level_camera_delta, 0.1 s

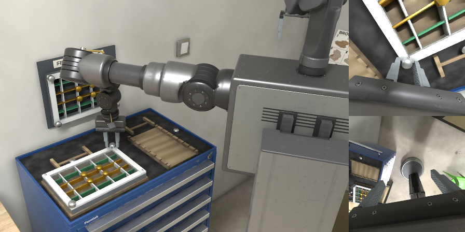R 436 353 1213, 0 100 0, 96 0 -26, 110. L -229 802 1194, 0 100 0, -100 0 0, 31. Base. Camera 850, 1 49 87, 100 -3 0

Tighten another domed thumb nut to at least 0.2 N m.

R500500500 L500500499500500500469 B500500500
